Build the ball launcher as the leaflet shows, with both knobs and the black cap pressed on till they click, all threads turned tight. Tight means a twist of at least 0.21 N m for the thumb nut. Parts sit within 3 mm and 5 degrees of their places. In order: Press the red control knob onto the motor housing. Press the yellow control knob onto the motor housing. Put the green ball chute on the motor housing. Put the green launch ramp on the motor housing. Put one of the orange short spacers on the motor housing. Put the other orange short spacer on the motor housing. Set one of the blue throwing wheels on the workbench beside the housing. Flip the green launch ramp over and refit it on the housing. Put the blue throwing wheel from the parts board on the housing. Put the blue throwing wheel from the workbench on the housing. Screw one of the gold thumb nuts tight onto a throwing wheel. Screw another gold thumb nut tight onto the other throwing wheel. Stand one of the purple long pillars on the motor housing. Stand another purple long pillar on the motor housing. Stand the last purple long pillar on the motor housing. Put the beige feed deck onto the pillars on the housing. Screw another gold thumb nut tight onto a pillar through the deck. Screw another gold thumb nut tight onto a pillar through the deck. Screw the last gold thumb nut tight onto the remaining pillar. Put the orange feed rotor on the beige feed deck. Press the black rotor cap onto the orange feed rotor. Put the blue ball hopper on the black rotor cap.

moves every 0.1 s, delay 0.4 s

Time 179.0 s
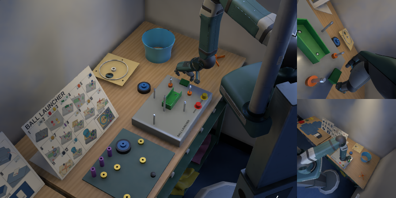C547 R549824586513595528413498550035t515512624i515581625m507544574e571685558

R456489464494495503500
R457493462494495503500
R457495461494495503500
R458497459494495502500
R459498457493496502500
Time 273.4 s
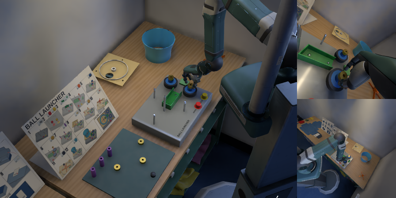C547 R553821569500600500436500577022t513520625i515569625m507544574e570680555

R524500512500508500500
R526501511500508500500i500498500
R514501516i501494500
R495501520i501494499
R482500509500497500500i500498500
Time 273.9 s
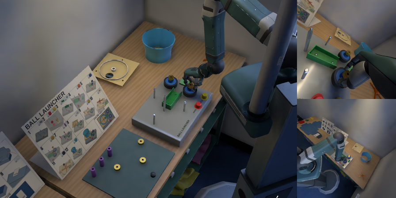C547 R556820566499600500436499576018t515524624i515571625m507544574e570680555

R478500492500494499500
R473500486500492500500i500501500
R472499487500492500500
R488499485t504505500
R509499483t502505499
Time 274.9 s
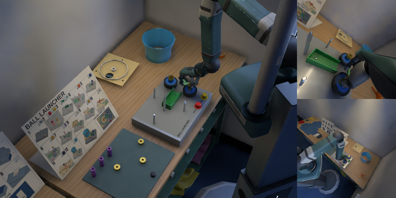C547 R551821565500600500433500574017t516524625i515569625m507544574e568680553

R495501520500502500500i500494500
R481500509500497500500i500498500
R477500492500494500500
R474500485500492500500
R472499488500492500500i500501500
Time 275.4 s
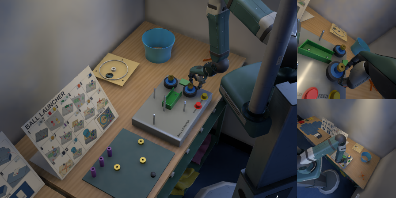C547 R561821569499600500441500581018t516524625i515571626m507544574e574681559

R486500490t502505499
R505500490500499500500
R518500497500503500500t500501500
R519500507500505500500
R512501508500504500500
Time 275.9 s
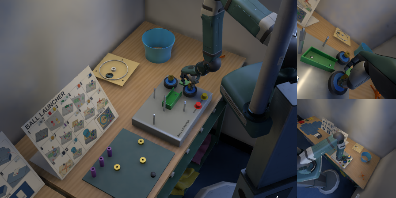C547 R550821568500600500434500575020t515521625i515569626m507544574e568680554

R504501504500502500500
hold
hold
hold
hold
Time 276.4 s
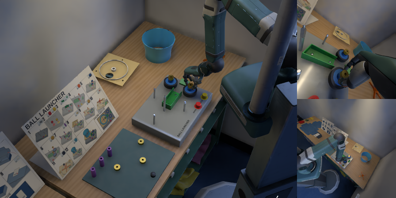C547 R555821568500600500436500577017t515524625i515570626m507544574e571681556

hold
hold
R501499500
hold
hold
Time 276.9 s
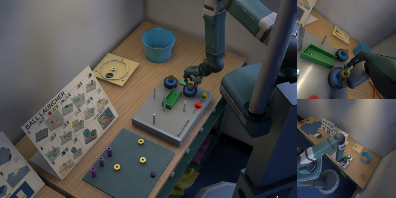C547 R555821568500600500437500577017t515524625i515570626m507544574e571681556

hold
R499500500503494498500t500499500
R499500499506489495500
R499500499507486493500
R499501498508485493500
R498501499508485493500
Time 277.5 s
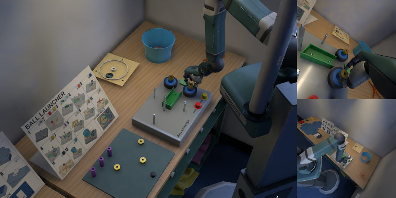C547 R556821568500600500437500577017t515524625i515570626m507544574e571680556

R499502498507487494500
R499501499505492496500
R500501499
hold
R500500500500500500500
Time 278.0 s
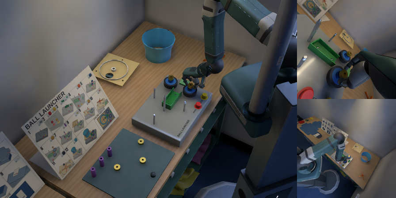C547 R555821568509599513420499561018t515523625i515570626m507544574e569681555

Rt500506500i500494500
hold
Rt500506500i500494500
Rt500502499i500498499
Rt500507498i501493498m499500499
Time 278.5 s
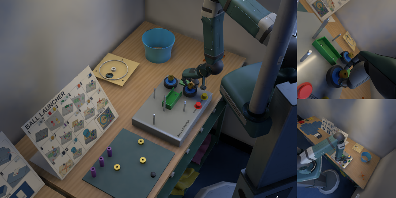C547 R555821568511598518416499554018t515524625i515570626m507544574e569682554

Rt501513496i502487496m500500497
Rt501517495i502483495
Ri502484495m500500497
Rm500500497
Rm500500497
Rt502516495m500500497
hold
Rm500500497
hold
Rm500500497
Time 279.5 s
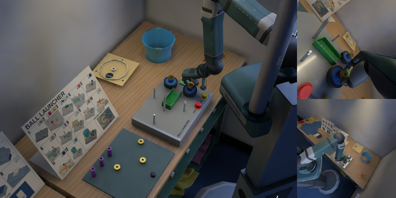C547 R555821568511598518416499554011t515528624i515564625m507544568e569682554

hold
Rm500501498
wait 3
Rt501508498i502492498m500500501
Rt500496500i500504500m500500502
Rt498496500i501505500m500500503
Rt493498500i506503500m500500503
Rt487502500i512498500m500500503
Rt485506500i514493500
Rt490508500i510492500
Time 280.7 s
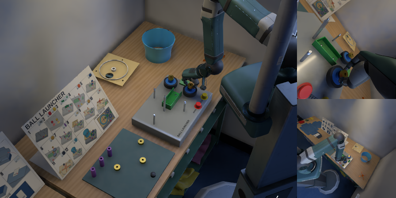C547 R555821568511598518416499554013t515526624i516564625m507545564e569682554

Rt499511500i501490499m500500501
Rt509514499i494486497
Rt513516498i491484495m500500501
Rt515510499i493489496
Ri494489495m500500501
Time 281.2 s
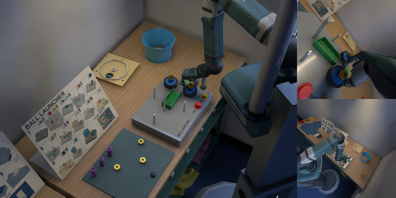C547 R555821568511598518416499554010t499529624i531562626m507545568e569682554

Rt515511498i494489495
Rt515512497i494489494
Rt516513496i494488494
Rt516514496i494488494
Rt517515496m500500501
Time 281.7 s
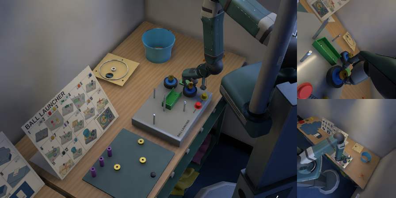C547 R555821568511598518416499554004t501532624i527557626m507545569e568682554

Rt517516496i496487495
Rt517516495
Rt512498500i496504500
Rt511495501i497507500
Rt510495501i498507500
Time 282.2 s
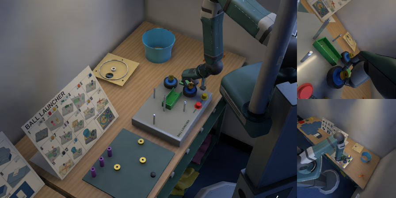C547 R555822568511598518416500554008t502530623i520560625m507545570e568682554

Rt500498500i504503500
Rt491501500i510499500
Rt486506500i514494500
Rt487508500i512493500
Rt495510500i504491500
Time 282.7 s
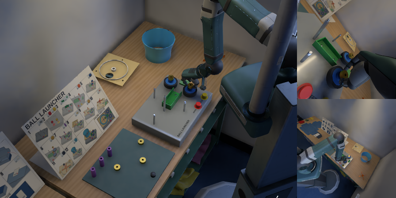C547 R555821568511598518416499554017t513524624i515567625m507545571e568682554

Rt505513499i496488497
Rt513516498i492484495
Rt515510499i493488496
Rt514510499
Rt514510498i493488495
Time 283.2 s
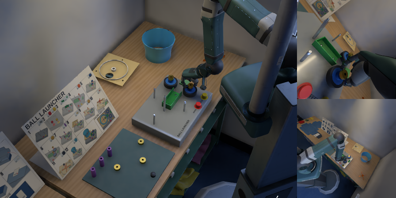C547 R555821568511598518416499554007t498530624i531561625m507545571e569682554

Rt514511497
Rt515512496i493488494
Rt516513496
Rt517514496i494488494
hold
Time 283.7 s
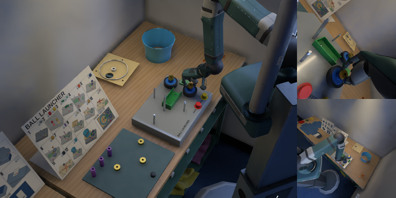C547 R555821568511598518416499554004t501532624i526558625m507545571e569682554

Rt518516496i497487495
Rt514516496
Rt513509498i498494498
Rt513498500i498504500
Rt513494501i498508500
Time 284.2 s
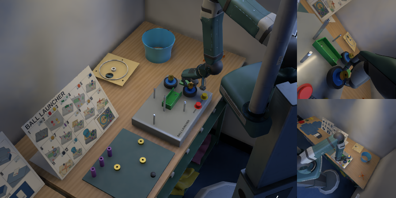C547 R554822568511598518416499554008t502529623i519560625m507545571e568682554

hold
hold
hold
hold
hold
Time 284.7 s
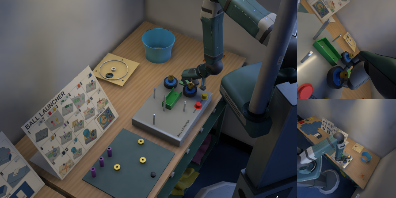C547 R555821568511598518416499554016t513524624i516566625m507545571e568682554

Rt501501501i500501501m500499503
hold
Ri500499500
Rt500506500i500495500m499500501
Ri500495500
Rt500506500i500495500
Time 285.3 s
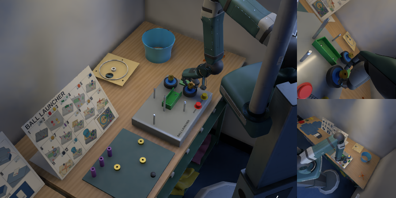C547 R555821568511598518416499554019t515523624i515569625m507544572e569682554

Rt500502499i500498499
Rt501508498i501493498m500500499
Rt501514496i502487496m500500497
Rt501517495i502484495
Rm500500497
Rm500500497
Rm500500497
Rm500500497
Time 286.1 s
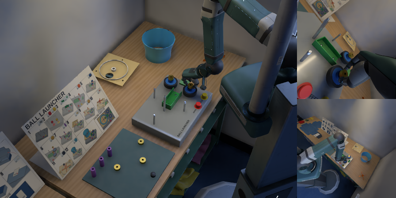C547 R555821568511598518416500554011t516528624i516565625m506544572e569682554

hold
Rm500500497
hold
Rm500500497
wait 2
Rm500501499
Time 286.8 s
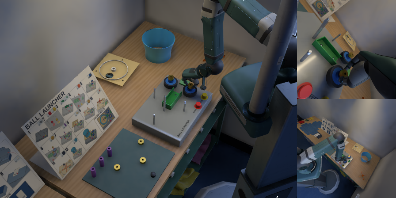C547 R555821568511598518416499554011t516528624i515564625m506544566e569682554

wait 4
Rt501513497i502488497m500500501
Rt500499500i500501500m500500502
Rt499495500i500505500m500500503
Rt495496500i505504500
Rt489500500i511500500m500500502
Rt485505500i514495500m500500502
Rt487508500i512493500
Rt496510500i504491499m500500502
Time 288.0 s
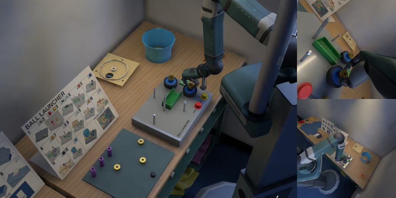C547 R555821568511598518416499554016t515525624i515567625m506545565e569682554

Rt506513499i496487497
Rt512516498i491484495
Rt515511499i493488496
Rm500500501
Rt514512497i494489495
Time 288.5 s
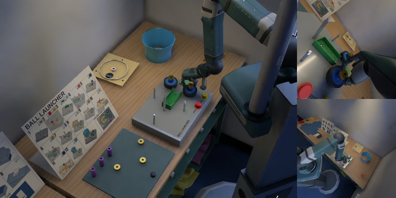C547 R555821568511598518416499554005t499532625i531560625m506545568e569682554

Rt515513497
Rt515513496i493489495
Rt517514496i494488495
Rt517515495i494488495
Rt518516495
Ri497487495
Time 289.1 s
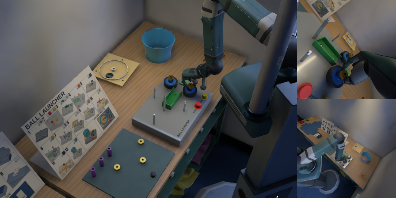C547 R555821568511598518416499554005t502532624i526559625m506545569e568682554

Rt513499501i496504501
Rt513496501i497507501
Rt512496501i498508500
Rt503498500i502505500
Rt493500500i508501500
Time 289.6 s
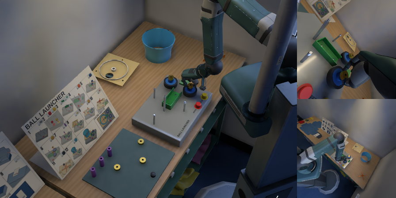C547 R555822568511598518416499554009t503529623i519560625m506545569e568682554

Rt486504500i513496500
Rt485508500i513493500
Rt492509499i507492499
Rt503512499i499489498
Rt511515498i493485496
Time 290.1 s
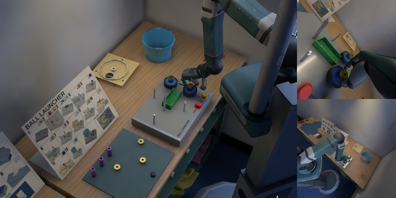C547 R555821568511598518416499554018t512524625i519569626m506545569e569682554

Rt513516498i492485495
Rt514511499i493488496
Rt514511498
Rt515512497i494489495
Rt515513496i493488494
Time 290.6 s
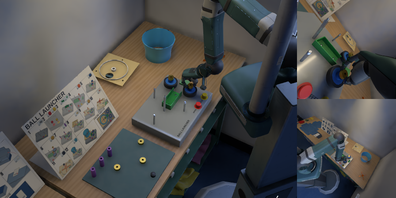C547 R555821568511598518416499554003t501533624i530558625m506545569e569682554

Rt516514496i493488494
Rt516515495i494488494
Rt517516495i495488495
hold
hold
Rt513512497i499491497
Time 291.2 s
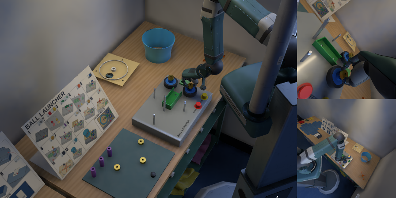C547 R555822568511598518416499554006t503531624i523560625m506545569e568682554

Rt513502500i498501500
Rt513495501i498508501
hold
Ri499505500
hold
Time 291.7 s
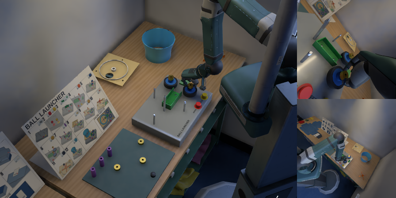C547 R555822568511598518416500554009t503529623i518561624m506545569e568682554

hold
hold
Rm500500502
Rt499500500
Rm500500502
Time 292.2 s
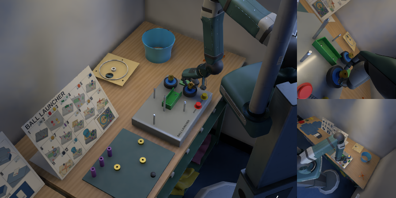C547 R555821568511598518416499554018t516524624i516569625m506545569e569682554

R500497499t499496500i499505500m500500502
R498490498500499500500t500496500
R493486493500497500500
R484488484500494500500i500501500m500499501
R479494479500492500500
R481501480500492500500m500499501
R487504486500495500500
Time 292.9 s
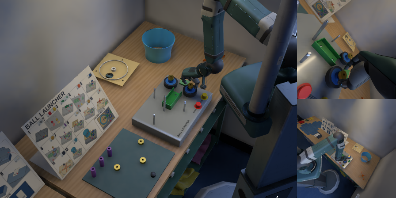C547 R555819568511598518416499554023t515521624i515573625m506545573e569680554

R494503493
hold
R500500499500500500500
hold
hold
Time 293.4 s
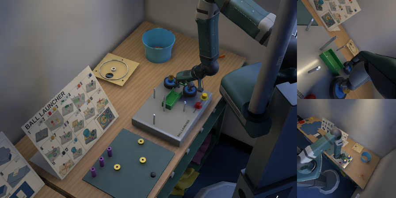C547 R547818560509598519410499544024t515520624i515574625m506544574e563678547

hold
Rt500497501i500504501m500500504
Rt500488502i501510502m499503519
Rt500478501i503522501m498523541
Rt501476499i507526498m498546545
Rt500479497i505517498m499553530
Ri506510497m502536511
Ri503504499m502522500
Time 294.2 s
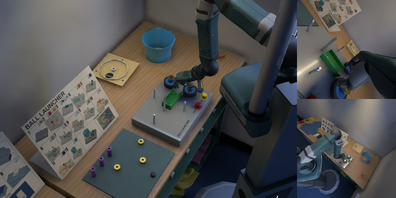C547 R547818559509598519410499544030t515516625i515579626m506543580e562678546

Rm502511499
R500499500t500504501i501495501m501496499
R498492499500499500500t500516501i500484501m500488500
R496483496m500488500
R490476489500496500500t500512500i500489500m500488500
